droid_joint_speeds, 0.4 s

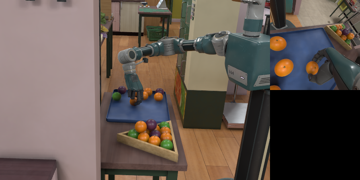R joints 59 63 -63 95 100 -84 -73, 477 -271 803, 3 -21 -98, -17 96 -21, 42, tips 15 16 124, 24 73 125, 6 73 125, -10 40 66, -22 39 60. Torso joints 595. Camera 973 1044 1419, -33 -87 -37, -94 34 3

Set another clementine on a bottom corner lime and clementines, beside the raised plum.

[0.02, 0.00, 0.01, 0.01, 0.01, -0.02, 0.01, 0.75, 0.002, 0.027, -0.005, -0.002, -0.012, -0.002, -0.001, -0.013, -0.003, 0.000, 0.001, -0.009, 0.003, 0.002, -0.010, 0.000]
